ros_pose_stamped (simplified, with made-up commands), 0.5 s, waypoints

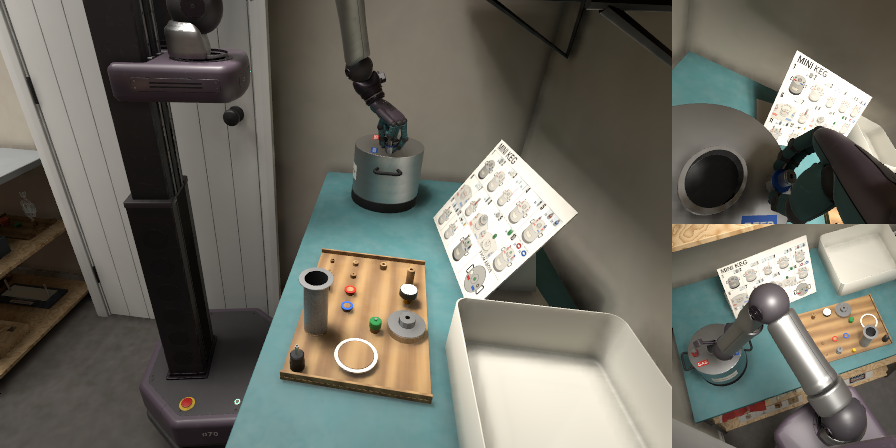R 553 126 995, 1 1 -100, 82 -57 0, 22, tips 14 25 124, 24 62 125, 6 63 124, -9 40 58, -21 40 53. Base. Camera 285 -992 1394, 9 85 -51, 100 -8 4
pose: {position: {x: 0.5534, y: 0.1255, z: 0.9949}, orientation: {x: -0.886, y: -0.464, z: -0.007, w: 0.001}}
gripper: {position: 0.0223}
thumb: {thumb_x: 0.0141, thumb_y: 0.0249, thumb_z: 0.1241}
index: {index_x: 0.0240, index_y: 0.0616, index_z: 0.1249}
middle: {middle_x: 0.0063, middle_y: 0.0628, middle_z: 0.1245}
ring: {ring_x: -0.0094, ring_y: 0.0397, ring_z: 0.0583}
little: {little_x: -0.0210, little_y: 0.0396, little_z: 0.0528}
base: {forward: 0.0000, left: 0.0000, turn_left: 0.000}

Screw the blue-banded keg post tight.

pose: {position: {x: 0.5522, y: 0.1254, z: 0.9945}, orientation: {x: -0.992, y: 0.126, z: -0.003, w: -0.001}}
gripper: {position: 0.0070}
thumb: {thumb_x: 0.0167, thumb_y: 0.0394, thumb_z: 0.1211}
index: {index_x: 0.0230, index_y: 0.0565, index_z: 0.1240}
middle: {middle_x: 0.0060, middle_y: 0.0593, middle_z: 0.1229}
ring: {ring_x: -0.0104, ring_y: 0.0414, ring_z: 0.0566}
little: {little_x: -0.0209, little_y: 0.0404, little_z: 0.0517}
base: {forward: 0.0002, left: 0.0000, turn_left: 0.000}
